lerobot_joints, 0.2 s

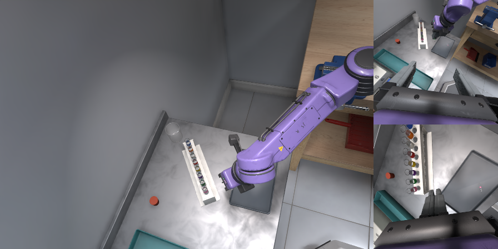R joints 86 46 85 106 38 89 84, 558 -166 110, 37 -3 -93, -66 -71 -24, 5. L joints 158 43 25 133 -14 -18 136, 435 71 261, 30 -68 -67, -92 -38 -2, 94. Torso joints 768. Camera 440 69 884, 34 -42 -84, -92 -34 -20
{"right_j1.pos": 86.3, "right_j2.pos": 45.8, "right_j3.pos": 84.7, "right_j4.pos": 106.0, "right_j5.pos": 38.5, "right_j6.pos": 88.9, "right_j7.pos": 83.8, "right_grip.pos": 5, "left_j1.pos": 158.5, "left_j2.pos": 42.7, "left_j3.pos": 24.9, "left_j4.pos": 132.6, "left_j5.pos": -14.3, "left_j6.pos": -18.1, "left_j7.pos": 135.9, "left_grip.pos": 100, "t1.pos": 768.2}

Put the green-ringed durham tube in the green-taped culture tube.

{"right_j1.pos": 89.8, "right_j2.pos": 46.7, "right_j3.pos": 79.2, "right_j4.pos": 112.9, "right_j5.pos": 18.3, "right_j6.pos": 82.6, "right_j7.pos": 84.7, "right_grip.pos": 6, "left_j1.pos": 158.5, "left_j2.pos": 42.6, "left_j3.pos": 24.9, "left_j4.pos": 132.6, "left_j5.pos": -14.3, "left_j6.pos": -18.1, "left_j7.pos": 135.9, "left_grip.pos": 100, "t1.pos": 768.1}
